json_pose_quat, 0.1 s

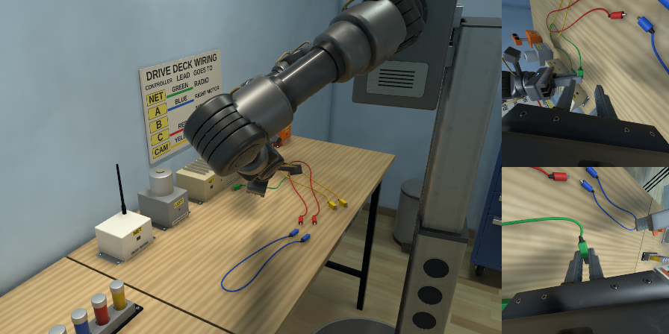R 418 57 102, -23 53 -82, -23 79 57, 12. L 361 138 157, 29 -68 -67, 1 70 -71, 36. Base. Camera 12 1101 681, 33 -84 -42, -93 -36 0
{"right": {"position": [0.418, 0.057, 0.102], "rotation": [0.078, 0.144, -0.943, -0.291], "gripper": 0.012}, "left": {"position": [0.361, 0.138, 0.157], "rotation": [0.135, -0.050, 0.913, -0.381], "gripper": 0.036}, "base": [0.000, 0.000, 0.000]}

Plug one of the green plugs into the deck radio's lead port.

{"right": {"position": [0.407, 0.078, 0.110], "rotation": [0.053, 0.045, -0.929, -0.363], "gripper": 0.000}, "left": {"position": [0.370, 0.115, 0.135]}}
